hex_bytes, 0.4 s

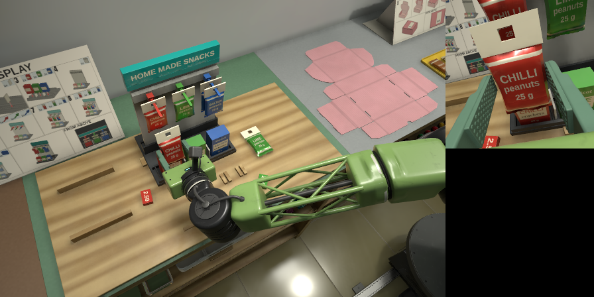R -101 628 432, -48 26 84, 87 0 50, 59. Base. Camera 806, 4 82 57, 100 -5 0

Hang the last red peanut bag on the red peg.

8A97F682581E9227FA7DF800800800
